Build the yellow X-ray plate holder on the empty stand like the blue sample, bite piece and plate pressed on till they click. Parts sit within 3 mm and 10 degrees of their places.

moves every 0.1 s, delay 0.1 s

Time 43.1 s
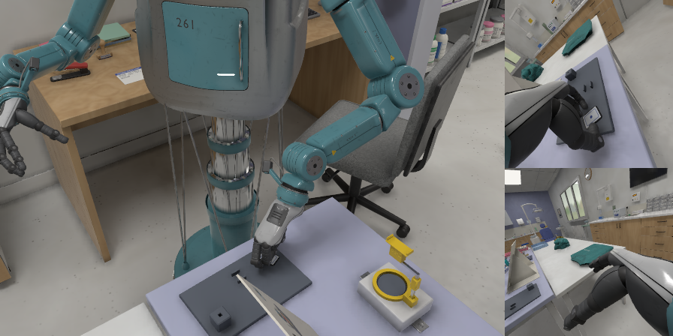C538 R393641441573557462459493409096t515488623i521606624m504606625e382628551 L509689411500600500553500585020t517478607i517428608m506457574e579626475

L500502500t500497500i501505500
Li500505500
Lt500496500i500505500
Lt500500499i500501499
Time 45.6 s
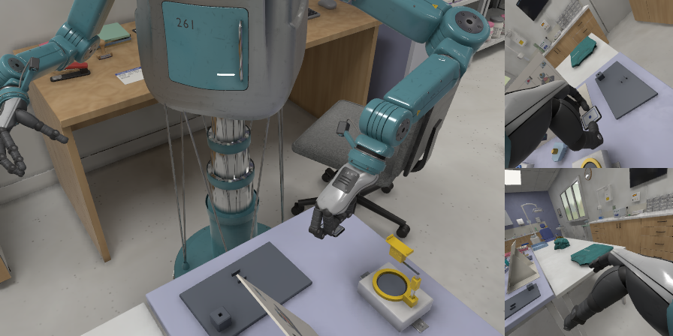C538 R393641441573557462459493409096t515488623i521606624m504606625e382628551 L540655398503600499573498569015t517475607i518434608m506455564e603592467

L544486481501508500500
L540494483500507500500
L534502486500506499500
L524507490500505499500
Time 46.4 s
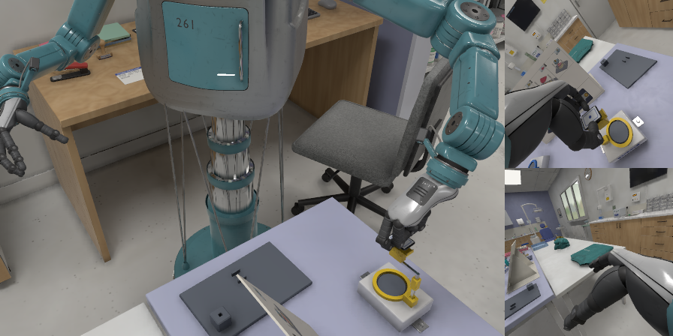C538 R393641441573557462459493409096t515488623i521606624m504606625e382628551 L565652387504600500582497557015t517475607i518434608m506455564e603589466

hold
hold
hold
L500501501501501500500
L500502501502501501500
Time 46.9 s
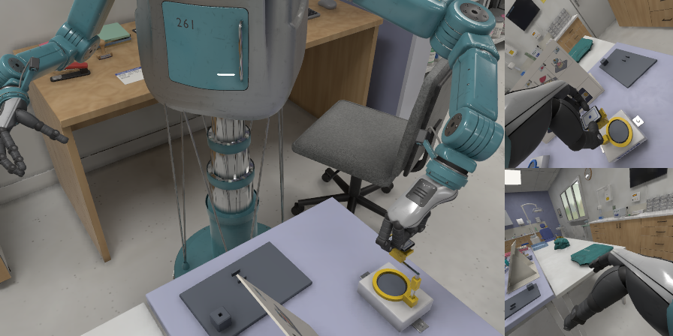C538 R393641441573557462459493409096t515488623i521606624m504606625e382628551 L565653387505600499582497557015t517475607i518434608m506455564e603589466

L500503501502500502500
L500503501502500502500
L500504501
L500504500
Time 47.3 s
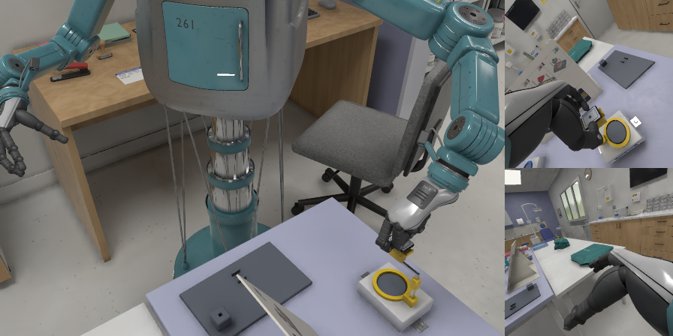C538 R393641441573557462459493409096t515488623i521606624m504606625e382628551 L565654388503600502583497556015t517475607i518434608m506455564e602591465

L500504500
L501503500
hold
L500501500
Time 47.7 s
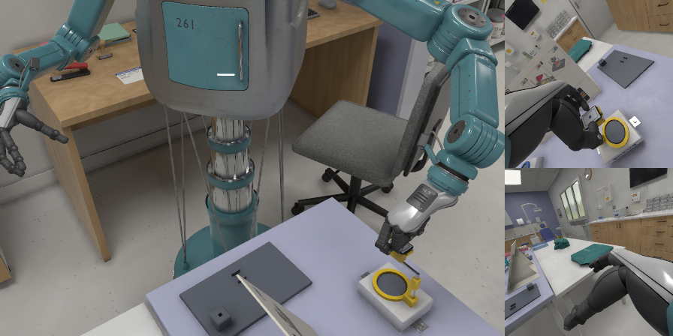C538 R393641441573557462459493409096t515488623i521606624m504606625e382628551 L565655388502600502583497556015t517475607i518433608m506455564e602591465

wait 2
Lt500499499i500503499
L500500500t500500501i500501500
L500499500t500501500i500499500
Lt500502500i500498500
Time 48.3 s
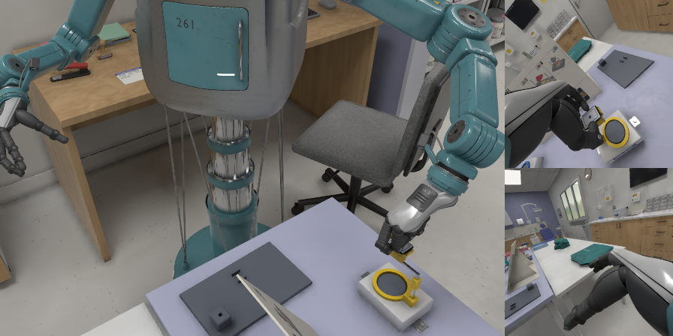C538 R393641441573557462459493409096t515488623i521606624m504606625e382628551 L565655388502600503583497556016t517475607i518433608m506455564e602591465

L500498500t500503500i500497500
L500497500t499503500i499495500m500501504
L499497499m500501507
L498498498t499501499m500501507
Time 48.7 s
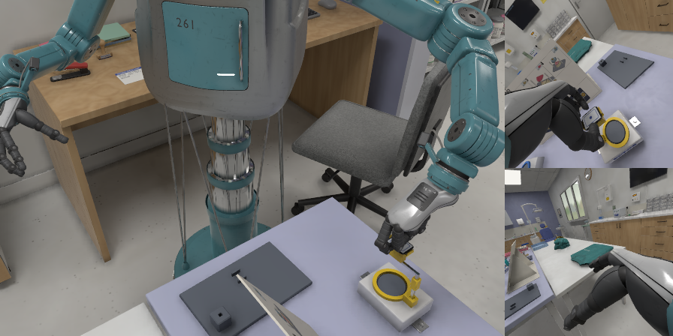C538 R393641441573557462459493409096t515488623i521606624m504606625e382628551 L565654388502600503583497556020t517478607i517429608m506456566e602591465

L496500498t500500499m500500506
L496500498
L495500498
L495500497m500500501
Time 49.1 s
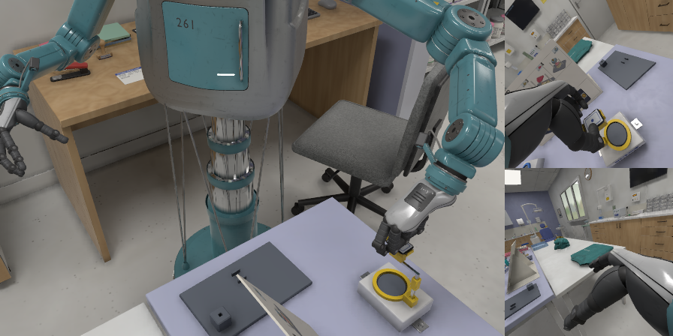C538 R393641441573557462459493409096t515488623i521606624m504606625e382628551 L564654387502600503583497556021t517479606i517428608m506457573e601592465

L496500497
L497500498
L496500498
L495500498
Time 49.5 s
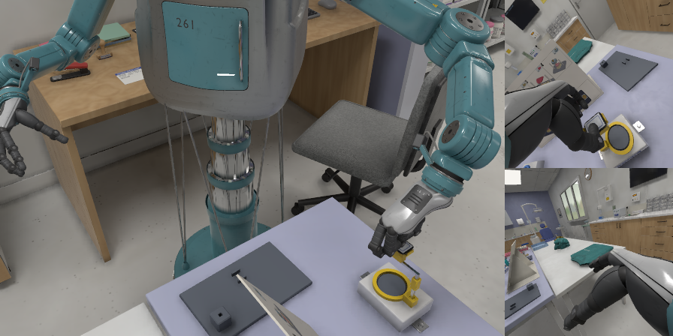C538 R393641441573557462459493409096t515488623i521606624m504606625e382628551 L562654386502600503583497556021t517478606i517428608m506457574e600593463

L497502498
L499504499
L500506500
L500506500
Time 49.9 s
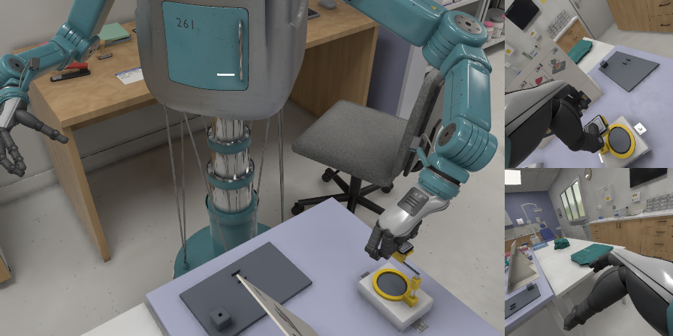C538 R393641441573557462459493409096t515488623i521606624m504606625e382628551 L561655385502600503583497556021t517478606i517428608m506457574e599594463

L500507500
L500509500t500500501
L500511500
L500513501
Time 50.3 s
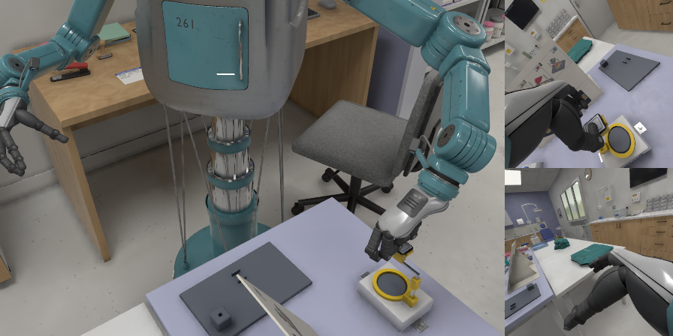C538 R393641442573557462459493409096t515488623i521606624m504606625e382628551 L561655385503600502583496556021t517478605i517428608m506457574e599594463

L500515501501501501500t500501503
L500501499500500500500t499501503
L499501499500500501500
L500502499t500502503
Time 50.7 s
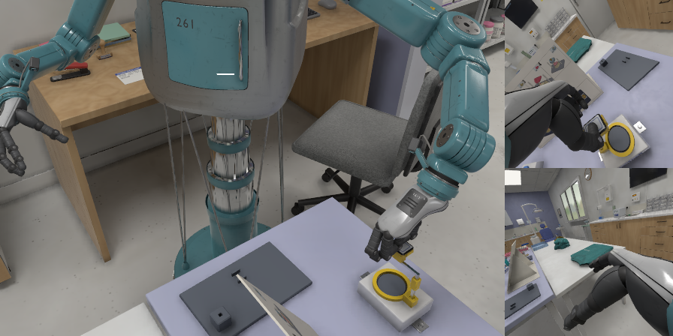C538 R393641442573557462459493409096t515488623i521606624m504606625e383628552 L561655385504600502583495556021t517478606i517428608m506457574e599594462

Lt499501502
hold
hold
L501504502501501500500
L502503503
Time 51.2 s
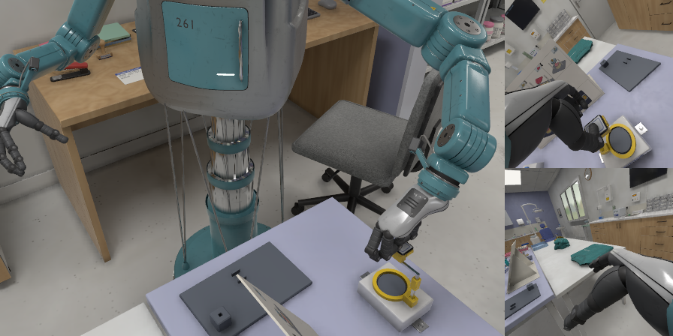C538 R393641442573557462459493409096t515488623i521606624m504606625e382628551 L561655385503600502583497556021t517478607i517428608m506457574e599594463

L502501502
L502497502500500501500t500502501
L501490503499500501500
L499483506498500500500
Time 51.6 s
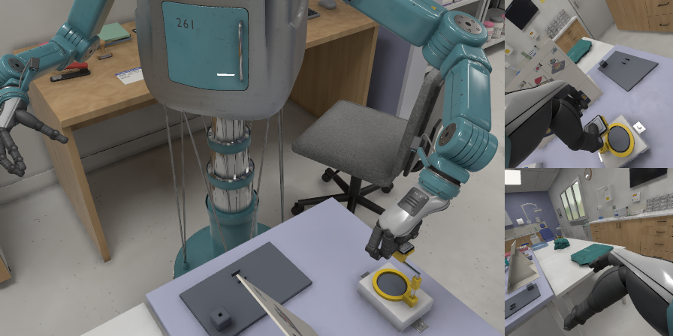C538 R393641441573557462459493409096t515488623i521606624m504606625e382628551 L561655385503600503583496556021t516478607i517428608m506457574e599594463

L497478513495500499500t501500499
L496476521492500498500t501499499
L495476530488500498500
L493477536486500498500t500499499
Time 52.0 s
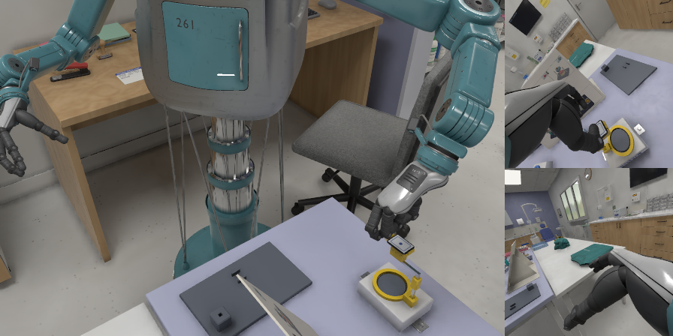C538 R393641441573557462459493409096t515488623i521606624m504606625e382628551 L561646391504600495583499556022t517479607i517428608m506457574e606583469

L492482534488500498500e501421510
L493486528490500498500e495444508
L495489521493500499500
L496492516495501500500
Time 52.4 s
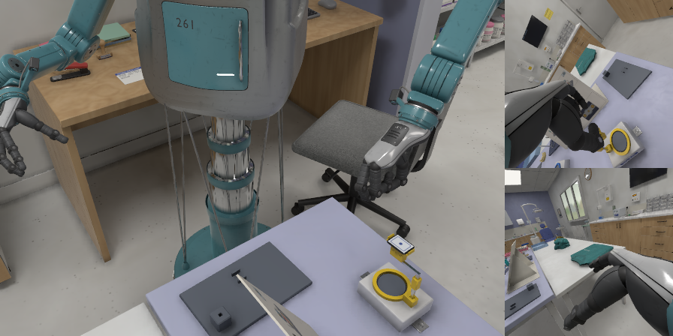C538 R393641441573557462459493409096t515488623i521606624m504606625e382628551 L558638404508597477583506556021t517478606i517428608m506457574e608551475

L497496509e502497508
L498499503499500500500e500499502
hold
hold
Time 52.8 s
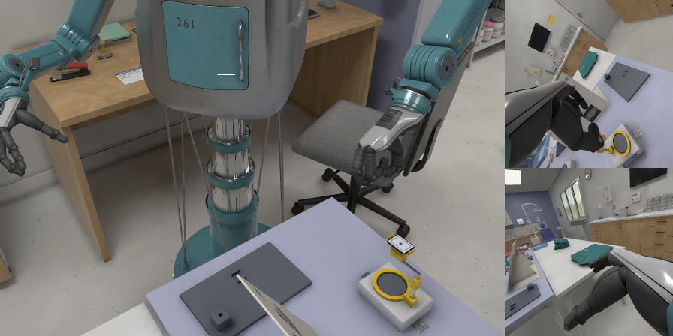C538 R393641442573557462459493409096t515488623i521606624m504606625e383628551 L557636408508596472583509555021t517478606i517428608m506457574e609547478

hold
hold
hold
hold
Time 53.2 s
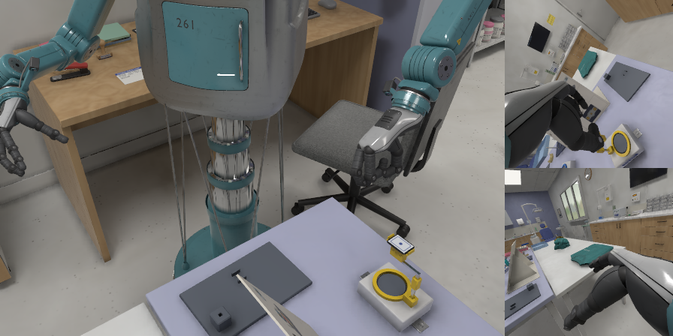C538 R393641442573557462459493409096t515488623i521606624m504606625e382628551 L557636408508596472583509555021t517478606i517428608m506457574e608547478

hold
hold
hold
hold
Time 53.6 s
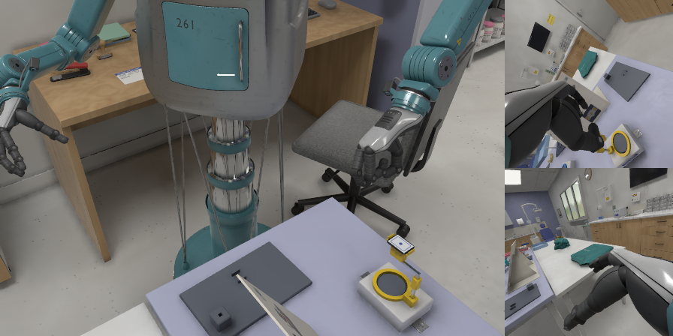C538 R393641441573557462459493409096t515488623i521606624m504606625e382628551 L557636408508596472583509555021t517478606i517428608m506457574e608547478

done
